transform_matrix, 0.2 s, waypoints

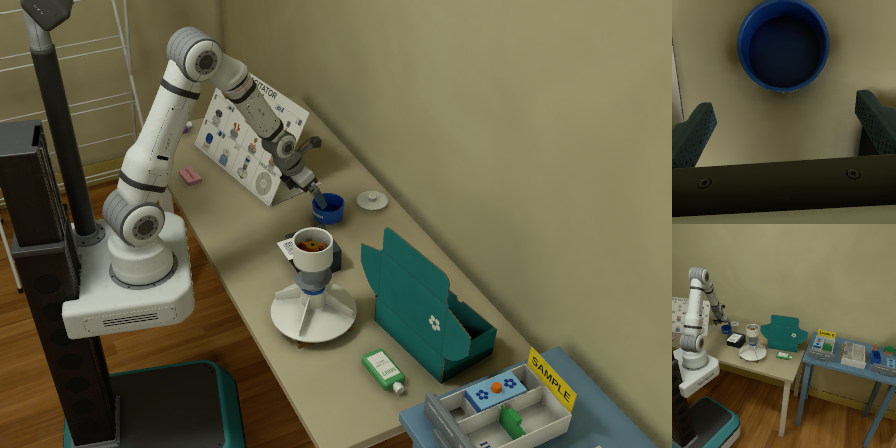R 514 217 108, 38 18 -91, 43 -90 0, 110. Base. Camera 198 -1514 1409, 17 76 -62, 98 -21 1
matrix: 0.822 0.426 0.378 0.514 0.388 -0.905 0.176 0.217 0.417 0.002 -0.909 0.108; gripper: 0.110
base: 0.000 0.000 0.000

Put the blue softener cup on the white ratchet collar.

matrix: 0.822 0.426 0.378 0.548 0.388 -0.905 0.175 0.230 0.416 0.002 -0.909 0.088
